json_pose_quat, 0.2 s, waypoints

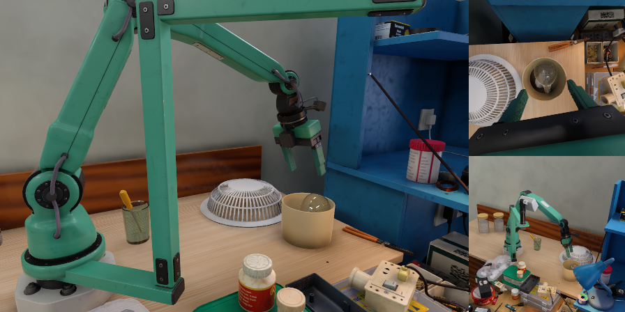R 335 -425 198, 21 -27 -94, -58 -81 10, 78. Camera -397 -440 396, 94 26 -23, 27 -96 0
{"arm": {"position": [0.335, -0.425, 0.198], "rotation": [0.098, 0.940, -0.294, 0.143], "gripper": 0.078}}

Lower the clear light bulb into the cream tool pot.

{"done": true}
